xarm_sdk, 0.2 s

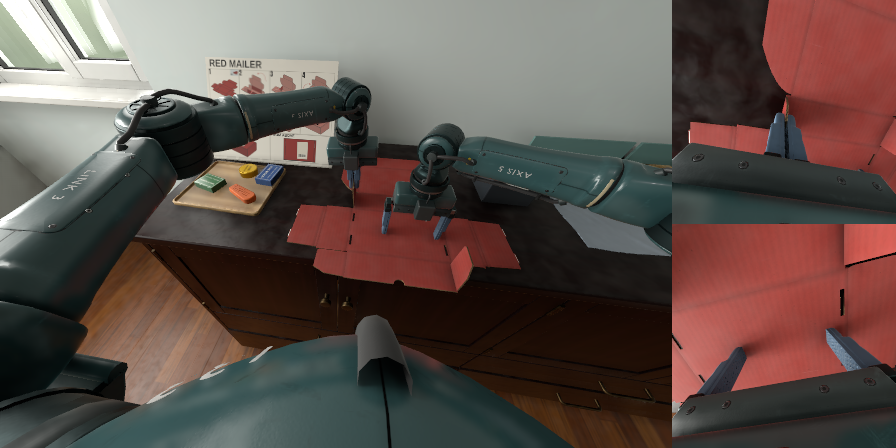R 485 -108 15, 1 0 -100, 1 -100 0, 110. L 594 37 58, 14 -8 -99, 0 -100 8, 2. Base. Head 9 46. Camera 107 12 402, 69 10 -72, 15 -99 0
right.set_servo_cartesian([484.7, -108.4, 14.8, -180.0, -0.3, 0.6])
right.set_gripper_position(848)
left.set_servo_cartesian([594.0, 37.0, 58.4, 175.2, -8.0, 0.5])
left.set_gripper_position(16)
base.move(0.0, 0.0, 0.0)
head.move(8.6, 45.9)

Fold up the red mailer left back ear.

right.set_servo_cartesian([484.6, -108.5, 3.9, -179.9, -0.1, 0.7])
right.set_gripper_position(850)
left.set_servo_cartesian([583.6, 38.6, 63.2, 175.5, -13.0, -0.1])
left.set_gripper_position(27)
base.move(-0.1, -0.2, 0.0)
head.move(8.8, 45.8)
